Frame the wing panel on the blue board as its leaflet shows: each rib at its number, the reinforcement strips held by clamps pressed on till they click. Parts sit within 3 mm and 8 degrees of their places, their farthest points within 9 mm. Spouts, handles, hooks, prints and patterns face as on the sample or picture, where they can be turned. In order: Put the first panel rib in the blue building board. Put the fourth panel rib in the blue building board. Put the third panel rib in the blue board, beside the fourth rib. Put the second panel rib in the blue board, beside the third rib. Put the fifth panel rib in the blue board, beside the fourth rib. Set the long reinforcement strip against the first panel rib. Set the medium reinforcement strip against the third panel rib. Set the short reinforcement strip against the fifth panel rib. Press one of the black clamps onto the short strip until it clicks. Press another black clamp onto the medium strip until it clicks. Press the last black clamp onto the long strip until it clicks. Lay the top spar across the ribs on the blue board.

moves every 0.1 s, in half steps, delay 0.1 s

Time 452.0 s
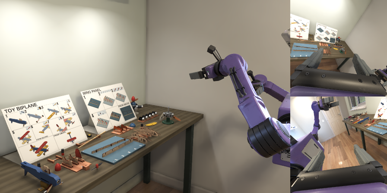C513 R640579611438520424428523565094e744609633 L560539546459523589584472546094e585568425

hold
R500496500 L500496500
R500488500e500488500 L500488500e500488500
R500476500e500474500 L500474500e500474500
R500462500e500460500 L500460500e500460500
R500448500e499452503 L500448500e500450500
R500438500e497446503 L500440500e501444502
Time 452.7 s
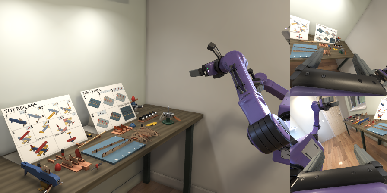C513 R640575611438520424428523565094e744606633 L560535547460523589584472546094e585565425

R500438500e497444503 L500440500e501444502
R500444500e499446503 L500444500e500446500
R500450500e500450500 L500450500e500450500
R500450500e500452500 L500450500e500450500
R500452500e499452498 L500452500e500452500
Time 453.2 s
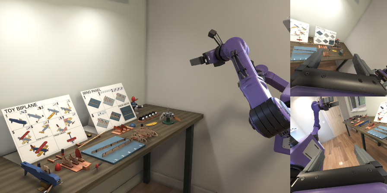C513 R640564611438521424428523565094e744594634 L560524547459523589584472546094e585553426

R500450500e502450499 L502450499e500450500
R500452500e501450497 L502452499e500452500
R500450500e502448499 L500450500e500450500
R502448499e500450500 L500450500e500450500
R500448500e500450500 L500450500e500450500
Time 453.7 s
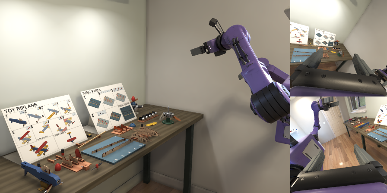C513 R640552611438520424428523565094e744583634 L560512547460523589584472546094e585542426

R500448500e500450500 L500448500e500448500
R500448500e500448500 L500448500e500448500
R500452500e501450497 L500450500e500450500
R499450498e502450499 L500450500e500450500
R499454498e501452497 L500454500e499452498
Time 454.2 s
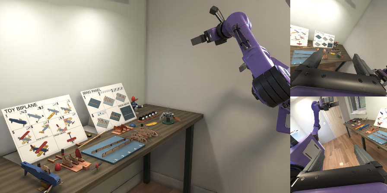C513 R640541611438520424428523565094e744572634 L560501547460523589584472546094e585531426

R500460500e502452495 L499460498e501456496
R500474500e502466495 L500474500
hold
R500496500 L500496500
hold
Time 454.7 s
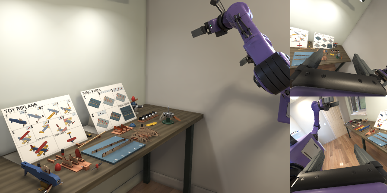C513 R640534611438520424428523565094e744564633 L560494546459523588584472546094e585523425

hold
hold
hold
B502500502
B508500510
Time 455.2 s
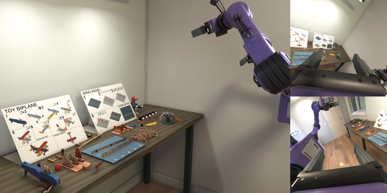C513 R640534611438520424428523565094e744564633 L560494547460523588584472546094e585523425

B519500524
B530501539
R488502502 L486504503 B541502552
L485504501 B549503562
L490502497 B556503568
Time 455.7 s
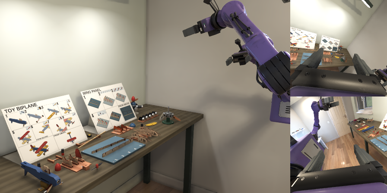C513 R622533612446520418421522558094e722564645 L549494540450523584579472554094e585523422

R495500498 B559504573
B561504577
B561505577
B558504572
B553504565
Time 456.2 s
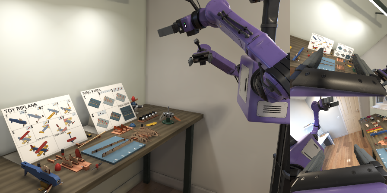C513 R565534605473520406408523532094e659564665 L517494514428523566560472575094e587523413

B546503556
B538502545
B527501532
B516501519
R510498503 L508498504 B507501506
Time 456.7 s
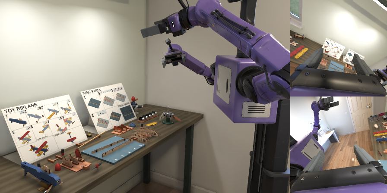C513 R533534593489521403404523515094e612564669 L501494495418523552546471584094e590523408

L508496506 B508501491
R508498504 B516500477
B528500462
R486504503 B538499448
L480506505 B547498436
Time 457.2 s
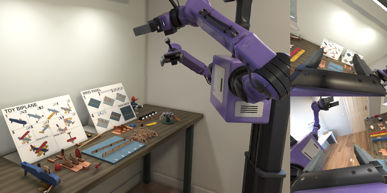C513 R531533598483520404405522522094e610564669 L493493503421522557551472581094e576523409

R493502505 B553497427
B556496422
B558496419
B559495419
B557495422
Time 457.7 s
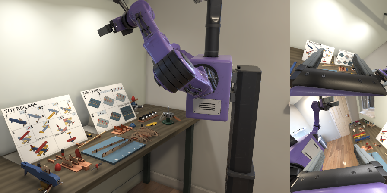C513 R520533622458520411414523546094e615564669 L458494540439523576571472565094e518523426

B553496428
B547496438
B540497448
B531498460
B520499476
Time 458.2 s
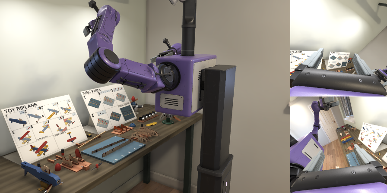C513 R517534646439520424427523565094e621564668 L437494581459523588584472547094e466523457

L506498492 B509499489
R502498493 L504498488
hold
L504498494
hold
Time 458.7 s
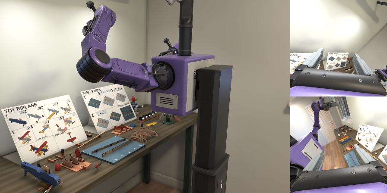C513 R517533648436520426429522567094e622564668 L435494585461523589585472544094e458523464

hold
R499512503502502499500 L496510499 B500500500
R503526501504504499500 L496522489497500499500
R503554503509508497500 L492546477494502500500
R503582508513512495500 L485568469489502500500
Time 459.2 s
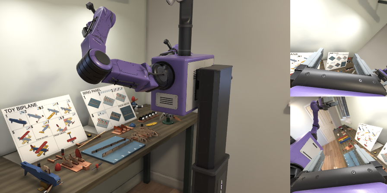C513 R517536649435522427430522568094e622565667 L435496585462524589585472544094e458524463

R503610514518518491500 L478594461485502499500
R504628518520520491500 L474610456482502498500
R506636517521522488500 L474620452480502499500
R507640519523522487500e542506432 L473622448480502499500
R506640523523522487500e538496440 L473624448480502499500e546580473
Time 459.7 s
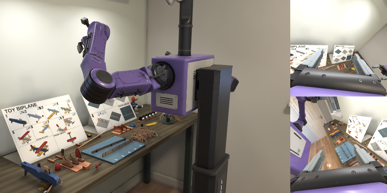C513 R518561652428534440441516579094e629571655 L430517576463534587586477546094e461539458

R506640528522522486500 L471622449480502499500
R506640528520522484500 L469622449480502499500
R506640523520522484500 L467620450480502499500
R508640516520522484500 L469622449480502499500
R510638511519522483500 L473624448480502499500
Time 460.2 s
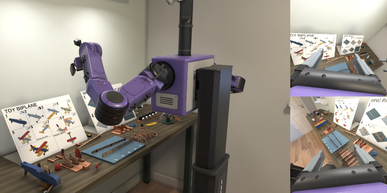C513 R519591657424549458456509589094e636570644 L423543565465546582587483547094e472555452

R512634509519522483500 L475624447480502499500
R512624509517520483500e510472505 L475624447480502499500
R510602509514518486500e505472515 L475622449480502499500
R507576508510512488500 L473622448480502499500
R505544507506508494500 L473622448480502499500
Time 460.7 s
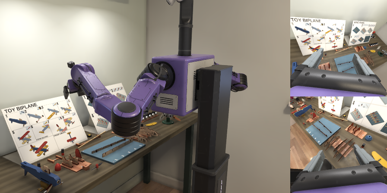C513 R521618659425562476470501596094e638566642 L417570554467557575587488547094e484563449

L472622446480500497500
R501506502 L472622446480500497500
L473622448480502499500
L473622448480502499500
R500500500 L473622448480502499500
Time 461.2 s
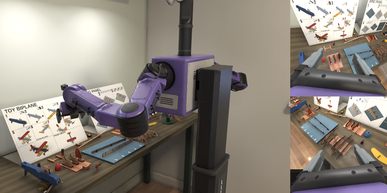C513 R521622659426564479473500596094e638565643 L411596543468567567588494547094e489564448

L474616450480502499500
L475606454483502500500
L480584462487500500500
L485562471489500500500
L492536484
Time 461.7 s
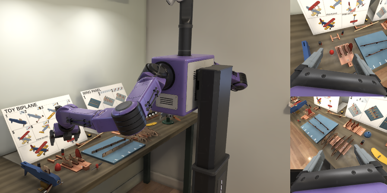C513 R521622659426564479473500596094e638565643 L406619533470575559589499546094e487562448

hold
L499506498
hold
hold
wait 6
R496502499499504498460
